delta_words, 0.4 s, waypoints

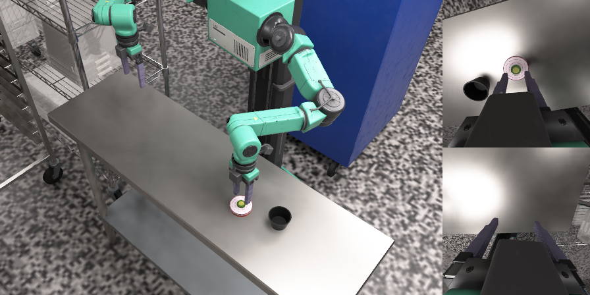R -279 974 1196, 0 100 0, -66 0 75, 80. L 70 1101 810, 0 100 0, -66 0 75, 36. Camera 1164, 1 74 67, 100 -1 0

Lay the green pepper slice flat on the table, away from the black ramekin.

R right 0 tipaway 0 L left 2 down 35 near 2 tipaway 0
